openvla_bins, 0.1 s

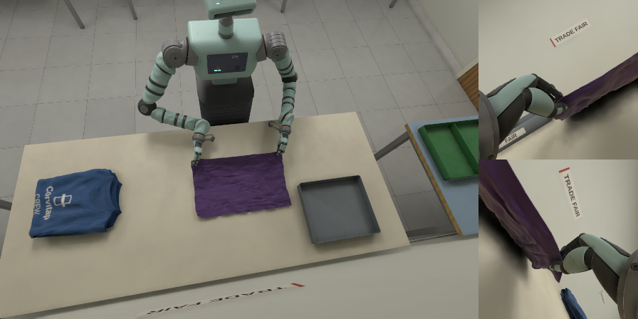R -224 21 1218, -30 91 29, 15 35 -93, 0, tips 14 35 105, 17 43 105, 3 38 104. L 209 -32 1270, -29 91 29, -15 -34 93, 0, tips 13 -34 104, 18 -46 105, 4 -38 104. Base. Camera 1202, 6 -40 -92

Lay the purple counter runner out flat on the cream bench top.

127 126 132 135 128 127 0 128 128 128 128 128 128 128 128 128 127 126 132 134 128 126 0 128 128 128 128 128 128 128 128 128 128 128 128
